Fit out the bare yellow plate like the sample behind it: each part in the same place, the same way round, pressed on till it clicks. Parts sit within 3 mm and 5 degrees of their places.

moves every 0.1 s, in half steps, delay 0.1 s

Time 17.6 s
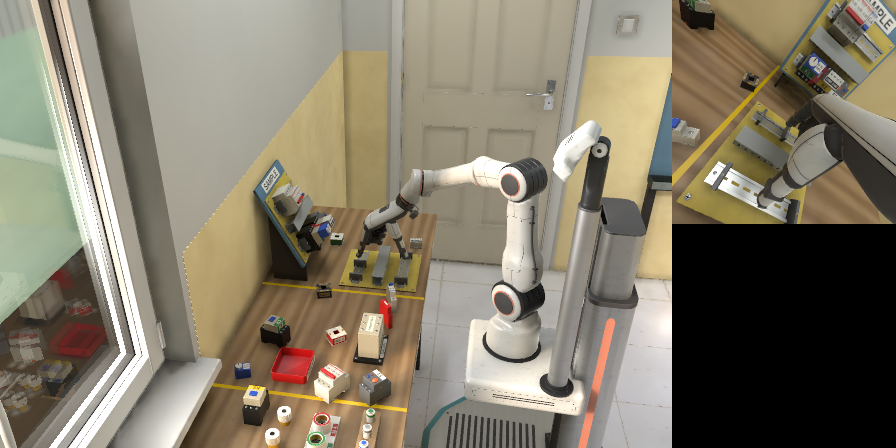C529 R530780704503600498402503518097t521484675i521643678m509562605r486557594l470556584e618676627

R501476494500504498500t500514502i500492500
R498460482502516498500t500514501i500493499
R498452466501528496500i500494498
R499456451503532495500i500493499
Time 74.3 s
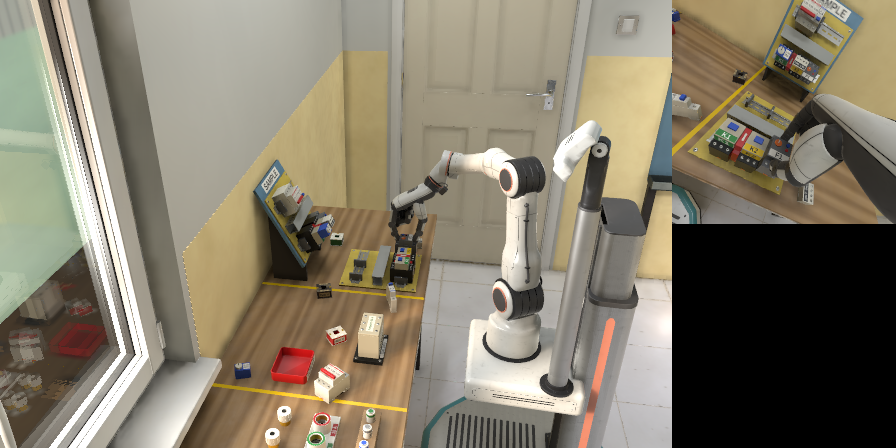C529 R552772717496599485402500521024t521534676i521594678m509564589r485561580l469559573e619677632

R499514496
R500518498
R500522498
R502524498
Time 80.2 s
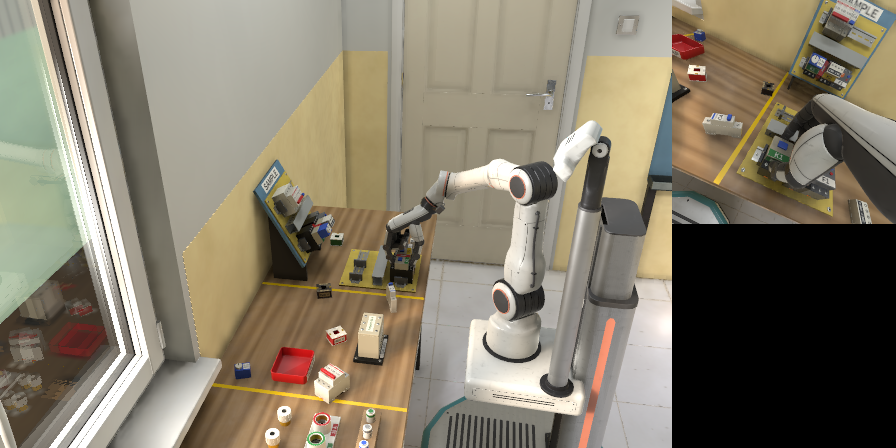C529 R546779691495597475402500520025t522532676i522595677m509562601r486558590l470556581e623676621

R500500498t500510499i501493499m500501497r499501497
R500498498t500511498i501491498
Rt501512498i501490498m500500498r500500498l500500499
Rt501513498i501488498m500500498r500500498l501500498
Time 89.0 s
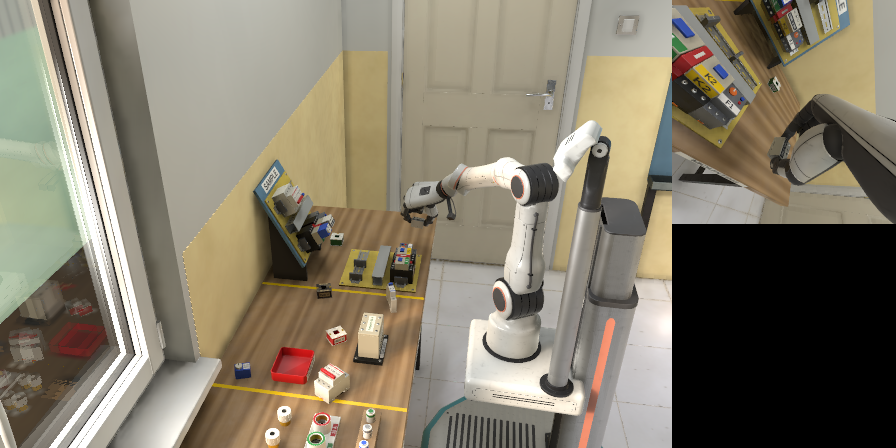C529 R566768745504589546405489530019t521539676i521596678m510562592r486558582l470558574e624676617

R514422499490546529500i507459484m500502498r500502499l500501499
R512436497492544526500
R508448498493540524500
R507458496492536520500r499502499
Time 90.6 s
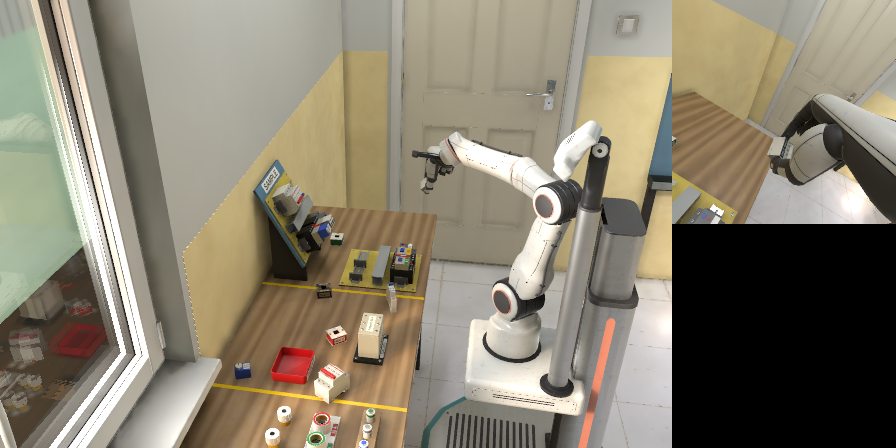C529 R572732739482595525516477596020t521539676i521596678m510565589r485561579l469559572e634679601

R498488482477564524500
R496492482476564522500
R494498481476562522500
R491502479474562522500
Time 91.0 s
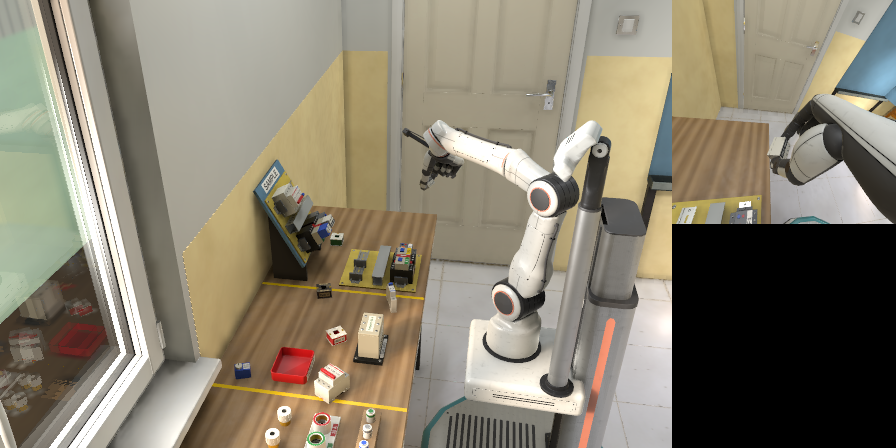C529 R572728736475594522562498579020t521539676i521596678m510565589r485561579l469559572e631677608

R491504477474564522500t502540486
R488508476472564521500
R487510476472562521500
R485514477472562521500
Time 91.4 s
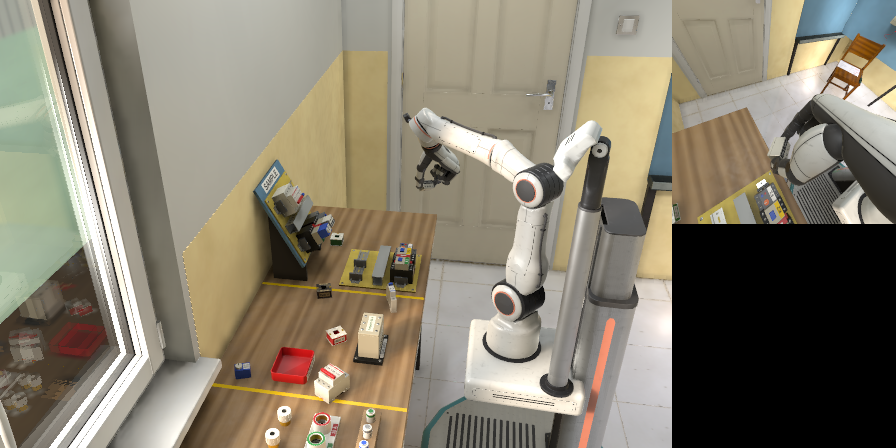C529 R570728731469593521590522539020t520539676i521596678m510565589r485561579l469559572e624676619

R484516473470562521500
R481520471468562522500
R482522473468562522500
R479524472468562522500
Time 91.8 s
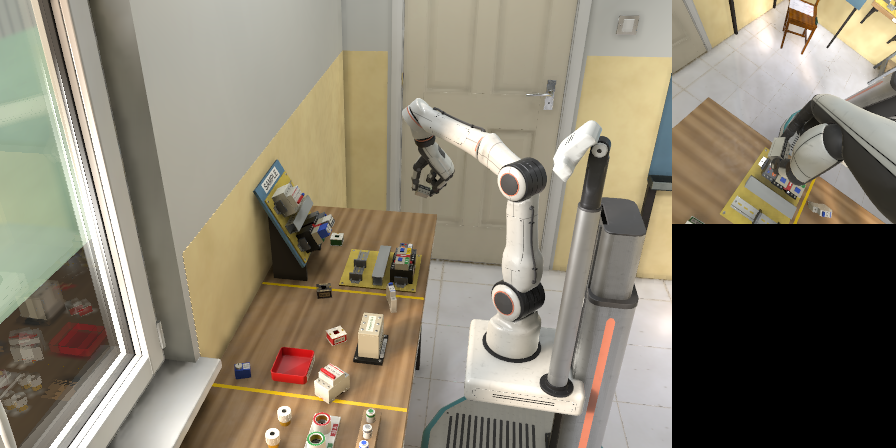C529 R567731726464591519591539488020t519539676i521596678m510565589r485561579l469559572e617677629

R479526470468562522500
R477528468466562522500t506540485
R475530469466560522500
R474532467466560522500
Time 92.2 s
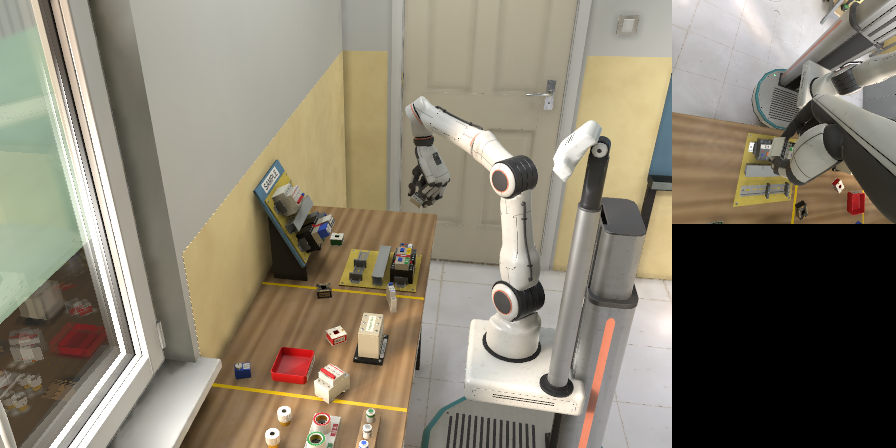C529 R562736720459589518567543439020t519539676i521596678m510565589r485561579l469559572e614678635

R474536465464560520500
R472538467464558520500
R470546468464558520500
R470554468461558519500
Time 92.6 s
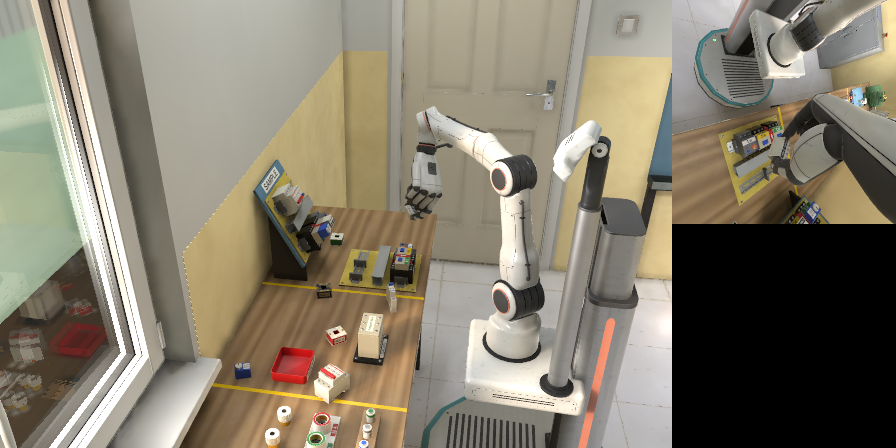C529 R556744713455588516525530408020t520539676i521596678m510565589r485561579l469559572e615678637

R471562470463552517500
R476576475470542513500
R483574481478528511500
R492550490490512508500
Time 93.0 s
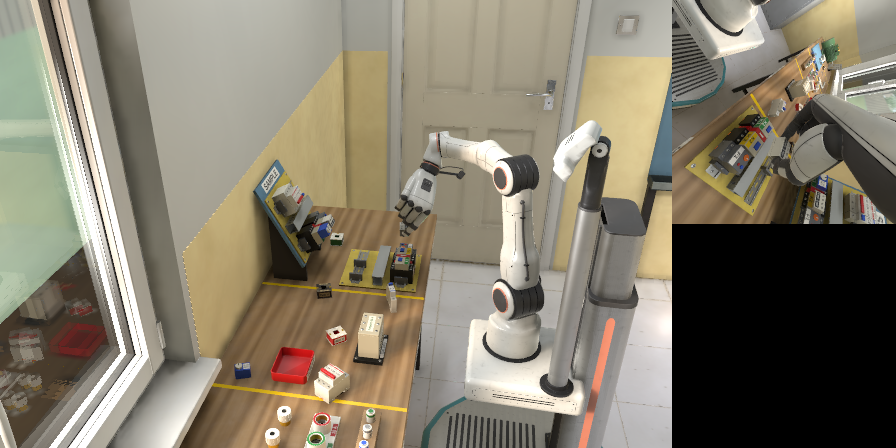C529 R550759707453588512485505401020t520539676i521596678m510565589r485561579l469559572e616678638

R495528497497504505500
R498510498
hold
hold
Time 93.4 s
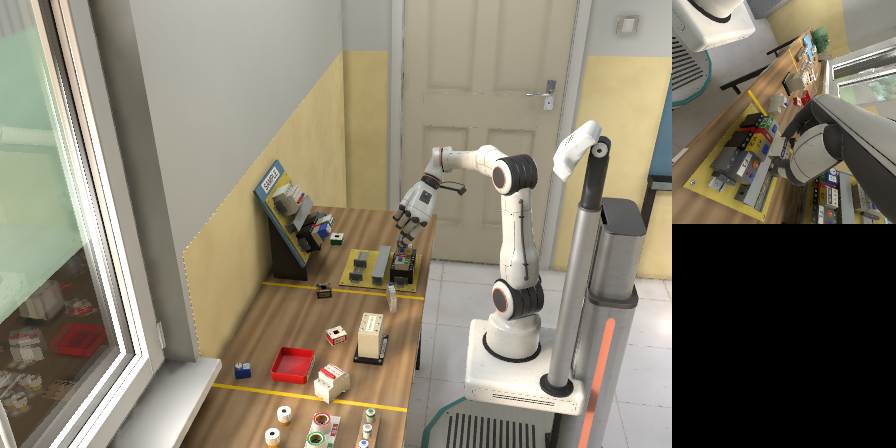C529 R549766705451587510479500402020t520539676i521596678m510565589r485561579l469559572e616678639

R500502500
R502506500498500500500
R502512500497500503500
R500516500
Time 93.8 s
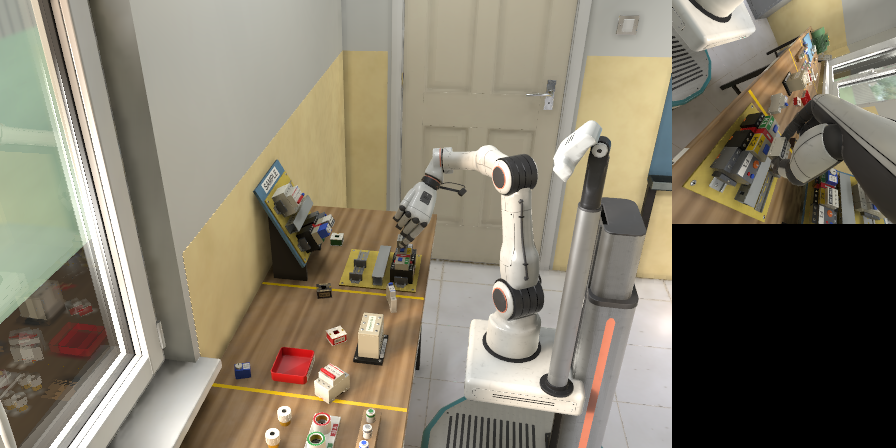C529 R549767705451587510479499402020t520539676i521596678m510565589r485561579l469559572e616678640

R500520500498502500500
R500522498
R502520498
R500516498
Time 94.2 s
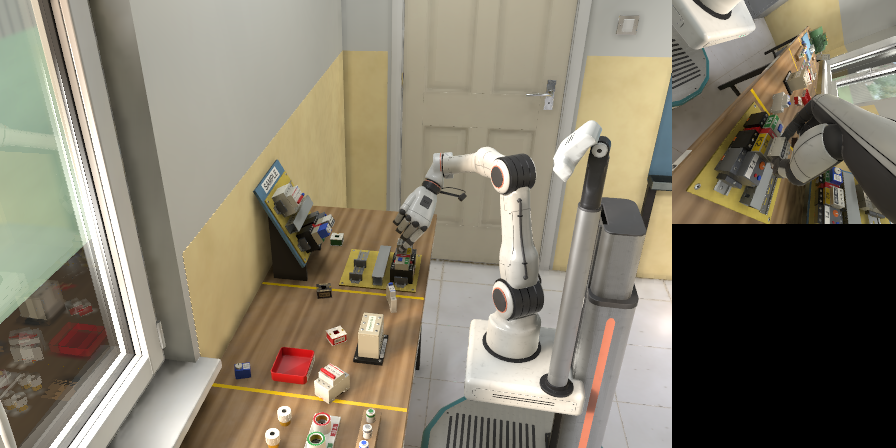C529 R549771706450586509478497402020t520539676i521596678m510565589r485561579l469559572e615679642

R496518499
R494526499500502500500
R492534500500504500500
R490540500
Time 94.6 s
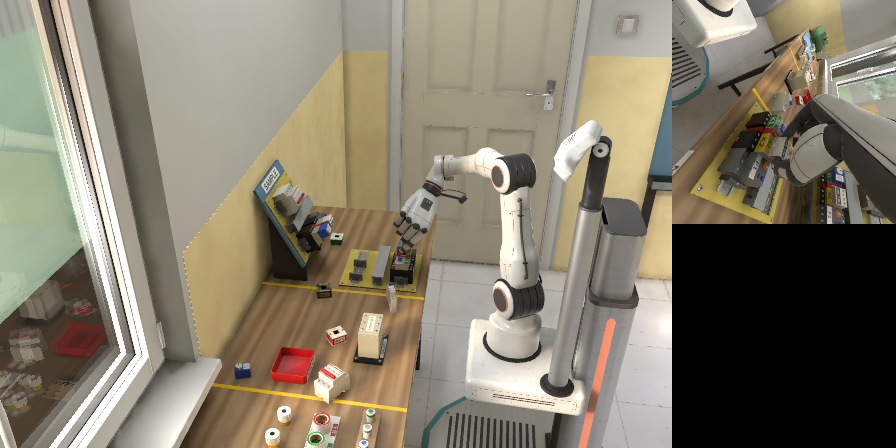C529 R549773705450586509477497403020t519539676i521595677m510565589r485561579l469559572e616679642

R488542501502502498500
R488540501
R492524502499496496500
R494512501499494496500
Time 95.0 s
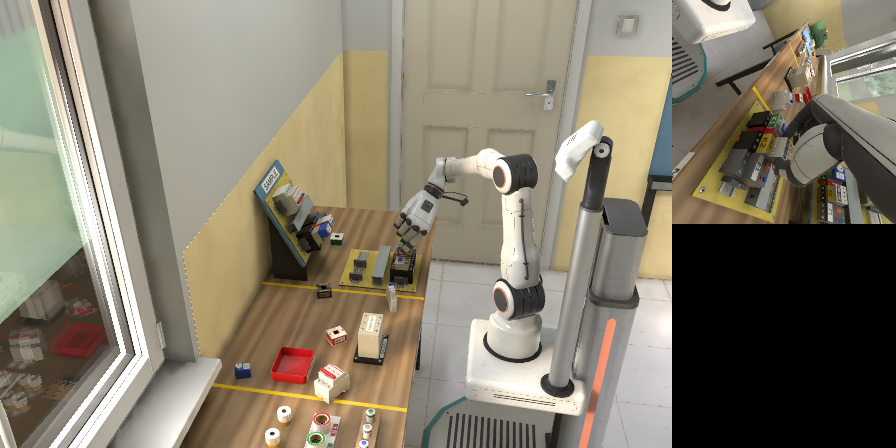C529 R549774705449586511475498403020t517538675i521595677m510565589r485561579l469559572e616679641

R496504501500494498500
R498500500
R498500500
R498500498
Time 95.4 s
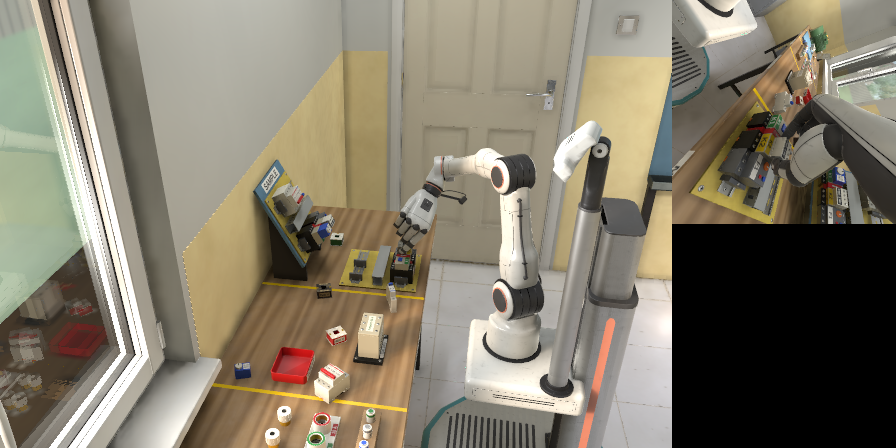C529 R549773705450586509478497403021t519538676i521595677m510565589r485561579l469559572e615679642

hold
hold
R498498500
R498494500
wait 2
